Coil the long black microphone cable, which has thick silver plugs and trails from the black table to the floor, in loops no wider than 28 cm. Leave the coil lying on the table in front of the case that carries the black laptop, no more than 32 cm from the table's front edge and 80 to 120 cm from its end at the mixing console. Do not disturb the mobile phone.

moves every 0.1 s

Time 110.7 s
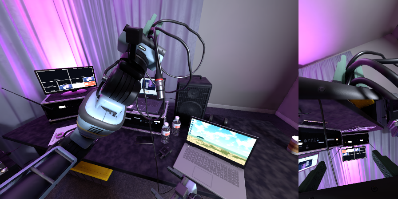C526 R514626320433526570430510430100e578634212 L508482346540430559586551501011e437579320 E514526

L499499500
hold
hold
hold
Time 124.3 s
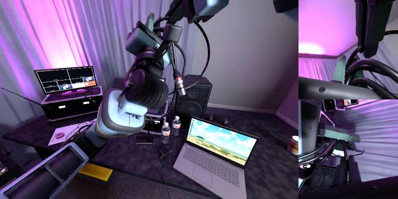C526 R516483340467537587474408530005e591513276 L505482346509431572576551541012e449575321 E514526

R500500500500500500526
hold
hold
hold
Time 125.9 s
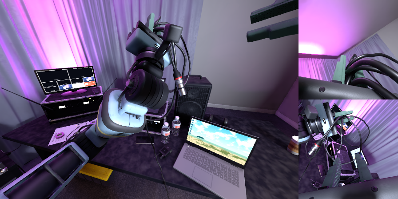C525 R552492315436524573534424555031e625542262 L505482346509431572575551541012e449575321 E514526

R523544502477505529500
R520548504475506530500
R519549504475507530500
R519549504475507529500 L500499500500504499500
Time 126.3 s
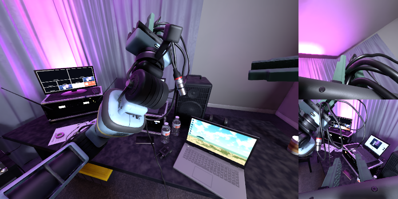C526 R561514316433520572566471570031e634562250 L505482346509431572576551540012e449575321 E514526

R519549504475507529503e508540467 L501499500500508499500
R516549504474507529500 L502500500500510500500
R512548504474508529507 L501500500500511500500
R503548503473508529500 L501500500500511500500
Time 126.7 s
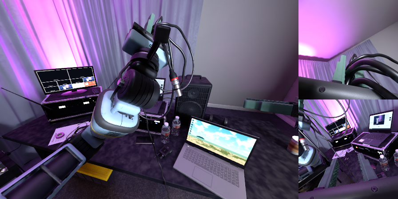C526 R568535318433517572573530561041e637578235 L506482346519431569581551528012e446577321 E514526

R493548501471509530506 L502499499500511500500
R487548501470510529500 L501499499500511500500
R484547500471509529507 L501499499500511500500
R484546500471509530500 L502500499500511500500
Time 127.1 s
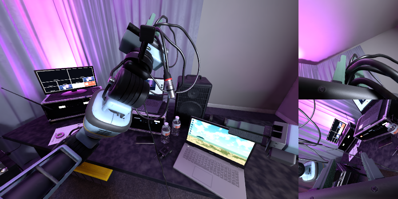C526 R562556318434519573553580527054e635588226 L507482346530431565585551514012e441578321 E514526

R484547500470510530506 L502500499500510500500
R484547499470510530500 L502499499500510501500
R484547499470509530507 L501499499500511501500
R482546500470509529500 L500499499500508500500
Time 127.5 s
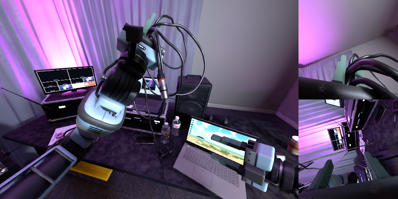C526 R555577318436522573511597480067e628601221 L508482346540431560586551501012e437578321 E514526

R481546500471509528508
R477545500473509527500
R472544501475509526508
R469542501476508525500
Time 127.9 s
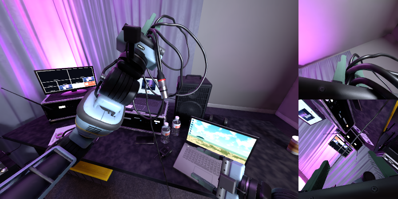C526 R543597318435524572468578445083e612618218 L508482346541431559586551500011e436579321 E514526

R468541501476508524508
R467542502476508524500
R467542502477508524508e452522487
R467542501477508524500
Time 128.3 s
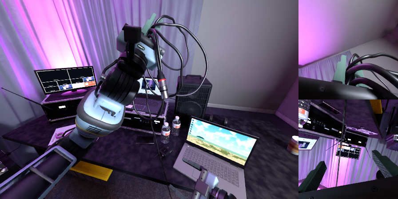C526 R529616319435526571439537430099e590631213 L508482346541431559586551500011e436579321 E514526

R467541501477507524500
R477529500484505517500
R491511500494502507500
L501499500
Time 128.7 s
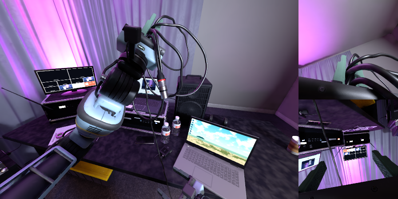C526 R521626319433525570430510430099e576635209 L508482346541431559586551500011e436579321 E514526

R501500500500500499500
hold
hold
hold
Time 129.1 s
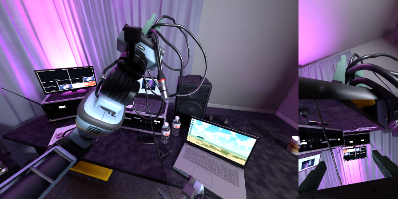C526 R521626319434526570430510430099e576635209 L508482346541431559586551500011e436579321 E514526

hold
hold
hold
R498498517497506497488
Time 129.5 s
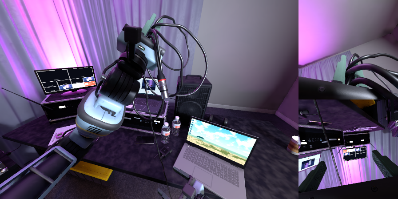C526 R521626320435527571429510430099e576635209 L508482346541431559586551500011e436579321 E514526

R497496533495511495476
R496495539494513494500e462500533
R496497538494513493481e458497532
R494500534495510495500
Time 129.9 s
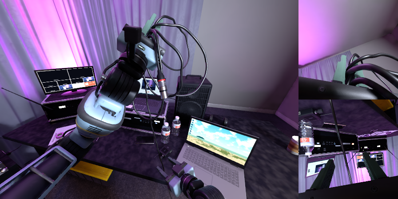C526 R518624337451538579418512444059e559635222 L508482346541431559586551500011e436579320 E514526

R491505530497506497477e480494525
R488509527499503498500e492494522
R488510523e500495519
R492507513e503497512
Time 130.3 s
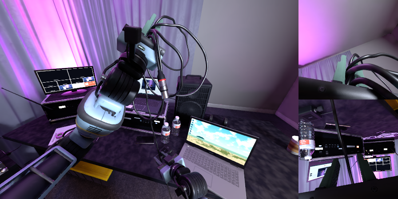C526 R514628348455541580416513447038e554632233 L508482346541431559586551500011e436579320 E514526

Re502499504
hold
R500500499500500500462
R500500500
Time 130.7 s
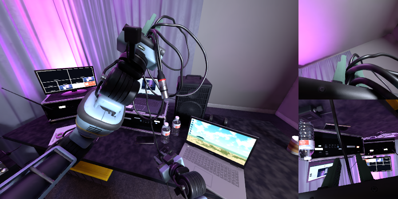C526 R514628348456541580416513447025e555632234 L508482346541431559586551500011e436579321 E514526

hold
hold
hold
hold
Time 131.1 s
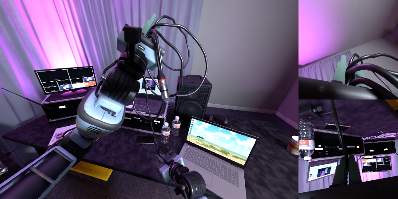C526 R514628348455541580416513447005e555632234 L508482346541431559586551500011e436579321 E514526

hold
hold
R509493500507490488500 L499502497500504500500
R518485500514480476500 L497504494500508500500e486502498
R522482500516476472500 L498505493500509500500e483503498
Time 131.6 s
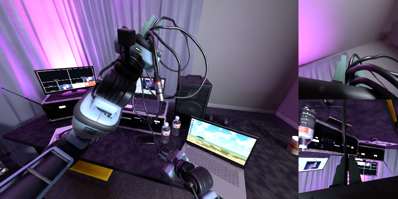C526 R519624348450541576434538436005e566631238 L507483344545431556586551494011e433580320 E514526

R522482499516476471500 L497506493500509500500
R523482499516476471500 L496506493500510500500
R524478500516476472500 L496504492500510500500
R528473500516477472500e552463521 L497505493500509500500
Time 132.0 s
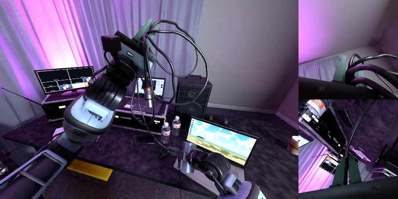C526 R530615348444548568483573434005e592620247 L506486341553431549584551482011e427582319 E514526

R532467501515478472500 L497506493500509500500
R534463502514478473500 L497505492500509500500
R535462502514478473500 L496505492500509500500
R536462502515478473500 L496505492500509500500
